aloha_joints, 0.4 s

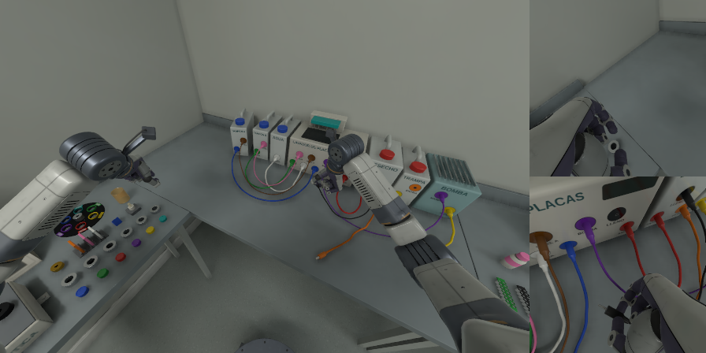R joints 45 28 -31 94 39 -108 116, 605 -192 91, 13 59 -80, 21 -80 -56, 0, tips 18 39 105, 18 60 108, 7 45 62, -10 42 56, -22 41 51. L joints 38 60 -24 123 42 -97 82, 530 340 197, 19 -22 -96, -74 -67 0, 13, tips 17 -28 107, 17 -67 108, 7 -44 74, -10 -40 66, -21 -39 60. Torso joints 714. Base. Head 0 43. Camera 133 0 581, 73 0 -68, 0 -100 0
[0.662, 1.051, -0.413, 2.150, 0.738, -1.696, 1.437, 0.13, 0.017, -0.028, 0.107, 0.017, -0.067, 0.108, 0.007, -0.044, 0.074, -0.010, -0.040, 0.066, -0.021, -0.039, 0.060, 0.786, 0.487, -0.549, 1.649, 0.689, -1.885, 2.023, 0.00, 0.018, 0.039, 0.105, 0.018, 0.060, 0.108, 0.007, 0.045, 0.062, -0.010, 0.042, 0.056, -0.022, 0.041, 0.051, 0.714, 0.000, 0.000, 0.000, 0.000, 0.750]

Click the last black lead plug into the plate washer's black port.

[0.662, 1.050, -0.413, 2.149, 0.737, -1.696, 1.436, 0.14, 0.017, -0.027, 0.106, 0.017, -0.067, 0.108, 0.007, -0.044, 0.074, -0.010, -0.040, 0.066, -0.021, -0.039, 0.060, 0.772, 0.580, -0.505, 1.631, 0.829, -1.821, 2.278, 0.00, 0.022, 0.066, 0.082, 0.026, 0.030, 0.083, 0.007, 0.045, 0.063, -0.010, 0.042, 0.057, -0.021, 0.041, 0.051, 0.714, 0.000, 0.000, 0.000, 0.000, 0.750]
